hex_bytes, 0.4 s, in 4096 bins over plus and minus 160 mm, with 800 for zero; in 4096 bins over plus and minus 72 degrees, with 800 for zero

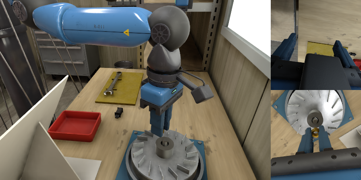R 52 291 323, -1 100 0, -63 0 -77, 18. L 191 170 840, 0 100 0, -16 0 -99, 94. Base. Camera 424, -1 50 86, 100 2 0

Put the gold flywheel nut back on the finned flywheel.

89980B8AD8087FE7EEFEC800800800800800800000800800800
